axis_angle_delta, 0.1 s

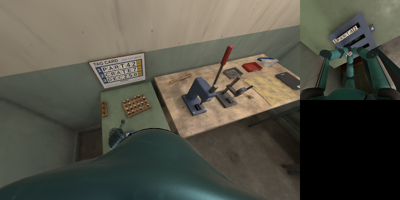R 216 218 90, 2 -3 -100, -63 -78 1, 10, tips 0 -15 152, 11 6 152, -12 7 152. Base. Camera 99 9 823, 53 7 -84, 12 -99 0

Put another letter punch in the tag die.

position: -0.1 0.0 -0.8; rotation: -0.19 -0.26 0.95 1.6; gripper: 0.0; thumb: 0.0 0.5 -0.2; index: -0.4 -0.4 -0.3; middle: 0.5 -0.6 -0.4
